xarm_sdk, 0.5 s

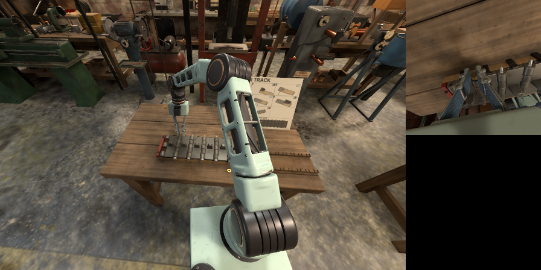R 519 219 44, -31 5 -95, -15 -99 0, 16. Base. Camera -5 129 641, 64 -5 -77, -8 -100 0
arm.set_servo_cartesian([518.9, 218.9, 43.9, -179.9, 18.3, -8.7])
arm.set_gripper_position(99)
base.move(0.0, 0.0, 0.0)

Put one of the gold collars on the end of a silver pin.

arm.set_servo_cartesian([521.6, 218.6, 44.9, -180.1, 9.8, -8.7])
arm.set_gripper_position(0)
base.move(0.1, 0.1, 0.0)
